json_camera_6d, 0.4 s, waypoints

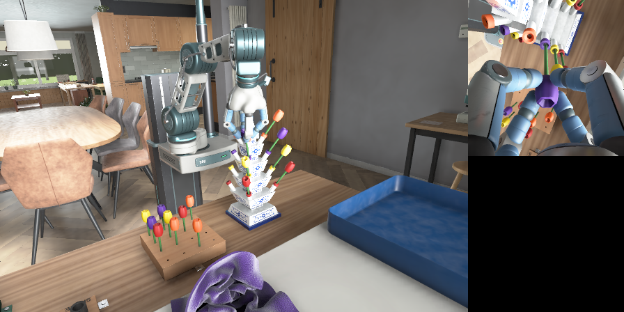R 34 -68 857, -1 77 64, 12 63 -77, 21, tips 0 -19 156, 20 0 157, 0 20 157, -19 0 157. Base. Camera 1306, -5 -94 -32
{"arm": {"position": [0.034, -0.068, 0.857], "rotation": [0.993, -0.070, 0.095, 0.118, 0.632, -0.766], "gripper": 0.021, "thumb": [0.000, -0.019, 0.156], "index": [0.020, 0.000, 0.157], "middle": [0.000, 0.020, 0.157], "ring": [-0.019, 0.000, 0.157]}, "base": [0.000, 0.000, 0.000]}

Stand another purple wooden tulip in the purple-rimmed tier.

{"arm": {"position": [0.036, -0.049, 0.879], "rotation": [0.993, -0.078, 0.091, 0.120, 0.627, -0.770], "gripper": 0.006, "thumb": [0.000, -0.004, 0.148], "index": [-0.006, 0.001, 0.142], "middle": [0.000, -0.005, 0.142], "ring": [0.007, 0.001, 0.142]}, "base": [0.000, 0.000, 0.000]}
